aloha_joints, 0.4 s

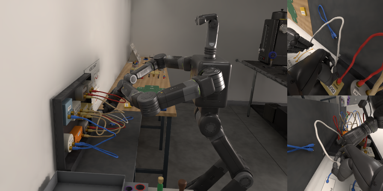R joints 85 48 -105 94 94 -15 -70, 576 -138 954, 72 6 -69, -8 100 0, 0, tips 16 37 106, 19 54 109, 7 45 63, -10 43 56, -22 42 51. L joints 71 18 -80 85 43 -65 -45, 589 21 944, 71 35 -60, 0 86 50, 0, tips 17 -37 106, 19 -56 108, 7 -45 62, -10 -43 56, -22 -42 50. Torso joints 346. Base. Camera 309 1445 1513, 3 -96 -29, -100 -4 4
[1.231, 0.308, -1.390, 1.478, 0.749, -1.128, -0.791, 0.00, 0.017, -0.037, 0.106, 0.019, -0.056, 0.108, 0.007, -0.045, 0.062, -0.010, -0.043, 0.056, -0.022, -0.042, 0.050, 1.490, 0.830, -1.836, 1.647, 1.634, -0.263, -1.225, 0.00, 0.016, 0.037, 0.106, 0.019, 0.054, 0.109, 0.007, 0.045, 0.063, -0.010, 0.043, 0.056, -0.022, 0.042, 0.051, 0.346, 0.000, 0.000, 0.000]

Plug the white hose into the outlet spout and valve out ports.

[1.229, 0.308, -1.389, 1.472, 0.749, -1.122, -0.794, 0.01, 0.018, -0.044, 0.103, 0.020, -0.050, 0.104, 0.007, -0.044, 0.063, -0.010, -0.043, 0.055, -0.022, -0.042, 0.050, 1.495, 0.828, -1.844, 1.649, 1.633, -0.262, -1.217, 0.00, 0.019, 0.046, 0.102, 0.021, 0.046, 0.104, 0.007, 0.044, 0.063, -0.010, 0.042, 0.056, -0.021, 0.041, 0.052, 0.346, 0.000, 0.000, 0.000]
